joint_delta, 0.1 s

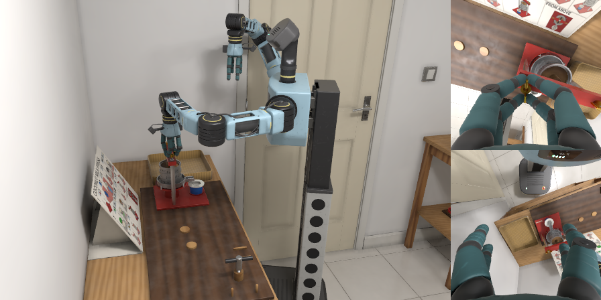R joints 152 43 -99 113 -35 103 163, 281 -131 526, 0 0 -100, 0 100 0, 112, tips 19 -66 131, 19 66 131, -19 66 131, -19 -66 131. L joints 89 41 -85 95 -91 94 2, 499 168 264, 0 1 -100, 62 -78 0, 0, tips 19 9 130, 19 -6 131, -19 -9 131, -19 6 131. Torso joints 775. Base. Camera 87 1698 967, 11 -91 -40, -99 -13 1

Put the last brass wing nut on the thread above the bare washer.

L495501498501496495500500t500493497i500512494m500511495r500488494
